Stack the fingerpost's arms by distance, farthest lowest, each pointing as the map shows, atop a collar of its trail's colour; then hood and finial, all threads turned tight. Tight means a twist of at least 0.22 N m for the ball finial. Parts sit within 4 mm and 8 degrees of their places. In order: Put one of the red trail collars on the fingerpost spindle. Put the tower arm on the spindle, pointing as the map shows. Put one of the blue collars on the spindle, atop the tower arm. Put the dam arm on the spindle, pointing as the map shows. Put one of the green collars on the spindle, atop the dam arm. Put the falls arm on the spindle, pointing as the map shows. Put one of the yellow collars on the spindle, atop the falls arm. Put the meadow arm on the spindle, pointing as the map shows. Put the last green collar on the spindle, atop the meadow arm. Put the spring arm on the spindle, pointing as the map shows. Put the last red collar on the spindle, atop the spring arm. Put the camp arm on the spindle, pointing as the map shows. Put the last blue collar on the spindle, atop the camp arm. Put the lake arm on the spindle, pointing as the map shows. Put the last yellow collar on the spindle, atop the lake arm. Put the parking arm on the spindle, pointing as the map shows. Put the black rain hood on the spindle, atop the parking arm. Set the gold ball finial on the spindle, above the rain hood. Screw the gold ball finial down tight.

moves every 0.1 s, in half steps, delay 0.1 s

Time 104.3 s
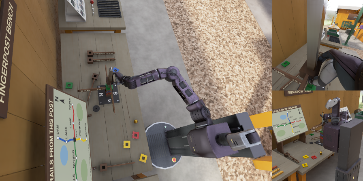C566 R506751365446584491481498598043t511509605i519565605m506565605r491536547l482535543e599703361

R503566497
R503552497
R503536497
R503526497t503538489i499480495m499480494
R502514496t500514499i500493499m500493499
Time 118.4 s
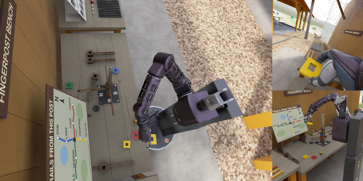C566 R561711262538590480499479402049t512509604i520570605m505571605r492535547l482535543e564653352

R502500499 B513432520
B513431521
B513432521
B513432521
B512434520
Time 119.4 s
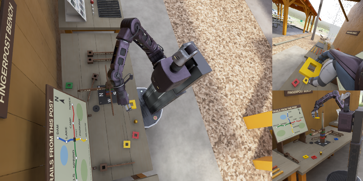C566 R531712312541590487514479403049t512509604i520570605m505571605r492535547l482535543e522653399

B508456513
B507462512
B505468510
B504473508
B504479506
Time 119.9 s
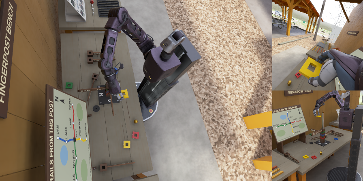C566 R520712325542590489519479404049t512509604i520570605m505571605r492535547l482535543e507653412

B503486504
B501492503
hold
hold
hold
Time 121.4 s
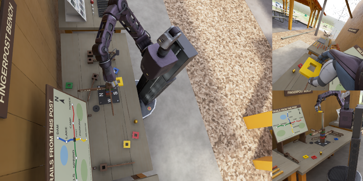C566 R510700342534594499520491402049t513509604i520570605m505571605r491536547l482535543e506650427

R468484575509500508500e482530566
R473496565507500505500e478536559
R482506548e480534545
R487508534e488526533
R494506521e495514519
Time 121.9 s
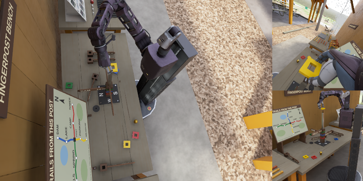C566 R501696360529596505519499402049t513509604i520570605m505571605r491536547l482535543e502657443

R497504513e499506511
R501502504501500502500e499502506
hold
hold
R502512499
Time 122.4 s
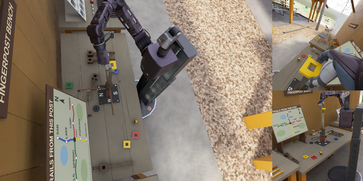C566 R500697364529596505519500402049t513509604i520570605m505571605r491536547l482535543e501659446

R500526497501498502500
R500538497
R503540497
R503534497
R502522499
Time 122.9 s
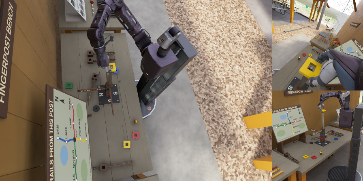C566 R500704363528596506520501402049t513509604i520570605m505571605r491536547l482535543e500661446

R502516499
R503514500
R503518497
R503526497t501524496i500487499
R502542499
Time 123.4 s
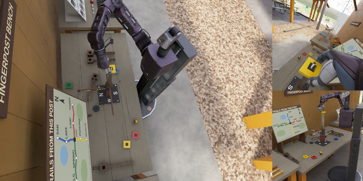C566 R500709364528596506520501402049t513509604i520570605m505571605r491536547l482535543e499662446

R502560499
R502578499
R502592499
R502600499
R503602500
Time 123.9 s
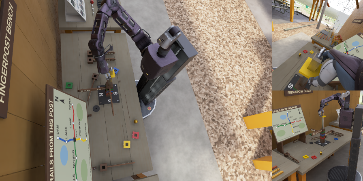C566 R500726363528596506520501402049t512509604i521570605m506571605r491536547l482535543e494668445

R503602500
R503602500
R502594499
R502582499
R502568499
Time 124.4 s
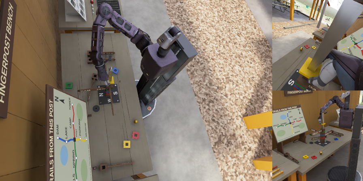C566 R500752364528596506520501402049t512509604i521570605m506571605r491536547l482535543e487678440

R503554500
R503540500
R502528499t502518497i499490499m499492499
R502518499t500506500i500497500m500497500
R502510499t500499500i500501500m500501500
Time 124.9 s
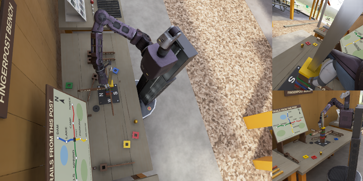C566 R500765364528596506520501402049t512509604i521570605m506571605r491536547l482535543e483685436

Rt500497500i500503500m500503500
Rt500495500i500505500m500505500
Rt500490500i500510500m500509500r500500503l500499503
Rt500493500i500506500m500506500r500499503
Rt500496500i499502500m500503500r500498506l501498505
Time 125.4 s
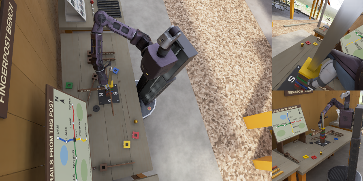C566 R499767364528596506520501402057t512505604i521575605m506575606r491536547l482535543e483686436

Rr500499503l500499502
Rt500501500r500500503l501498503
R503498500r500500502l501499502
hold
Rr500500502l500500501
Rl500500501
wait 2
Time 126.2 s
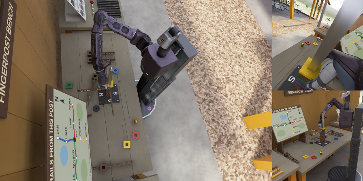C566 R500767364528596506520501402066t512500605i520579606m506579606r491534555l482532550e483686436

R493492498
R485484497
R477476493e502502512
R472476494498500501500e500512516
R462484500495496507500e499526527
R449494508490494510500e497542538
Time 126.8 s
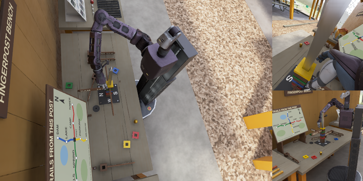C566 R495763363528596506520500402066t512500605i520579606m506579606r491534555l482532550e483686438

R435504515483490517500e499558550
R424512521478488520500t500506500i500495500m500495500e502562550
R419518524475488520500t500512500i500489500m500489500
R425520525475488520500i500489500m500489500
R437520520478490518500t500511500i500489500m500488500
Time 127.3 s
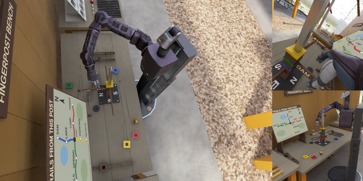C566 R477764366514599492529488405057t512505605i520574606m506575606r491534555l482532550e483700449

R449516516483494514500t500510500i500489500m500488500
R465512511486496509500t501504500i500498500m500497499l500501500
R479506506492498506500t500502500i500496500m500495500
R491502502495498504500t500501500m500498500
R497500500t500508499i500493499m499494499
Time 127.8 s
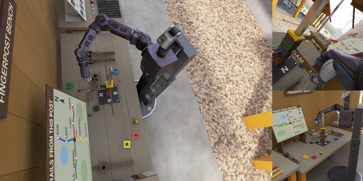C566 R464768370505598479536478409033t513516605i520562606m506562605r491534555l482533550e484708452

Rt500503500i500498500m500498500
Rt501507499i500496499m500496499
Rt500499500i500501500m500501500
Ri500501500 B497497504
B489488517
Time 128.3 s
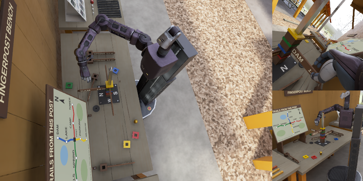C566 R463768370505597478537478410022t513523604i520557605m505557605r491534555l482533550e484709452

B479475533
B471465545
B468462549
B470466545
B478475533
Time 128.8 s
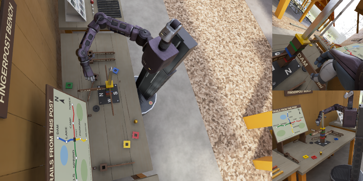C566 R470768372507597478547477415026t513520604i520558605m505559605r491534555l482533550e480709456

B490488516
hold
hold
hold
hold
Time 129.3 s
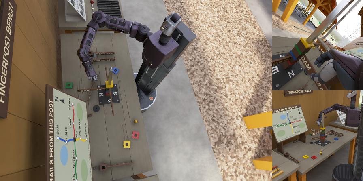C566 R474768373508597479552478418026t513520604i520558605m505559605r491534555l482533550e478709458

hold
hold
hold
R498506501497500503500
R491516505493502503500
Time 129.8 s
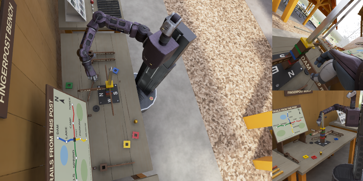C566 R473768373508597479552478418026t513520604i520558605m505559605r491534555l482533550e478709458

R482534512488504504500
R475550520484506508500
R474570531479510512500
R477582542477514516500
R488590551480516516500
